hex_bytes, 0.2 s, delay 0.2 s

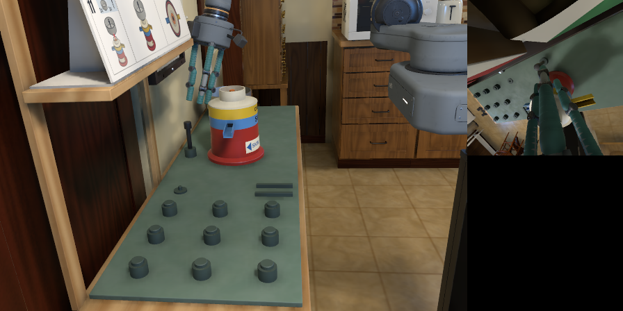R -106 274 1085, -27 94 -20, -19 16 97, 40. Camera 434, -2 38 93, 100 6 0

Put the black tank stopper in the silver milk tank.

7FD7FE85E800800800B09
